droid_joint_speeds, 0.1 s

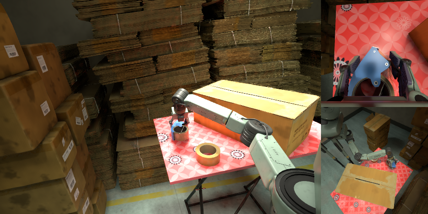R joints 70 89 -71 74 -118 89 48, 804 -431 49, 32 -34 -88, -75 -66 -1, 76. Torso joints 601. Camera 296 353 586, 57 -71 -40, -80 -58 -11

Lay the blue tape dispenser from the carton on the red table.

[0.00, -0.03, -0.02, 0.01, -0.02, -0.03, 0.01, 0.44, 0.000]
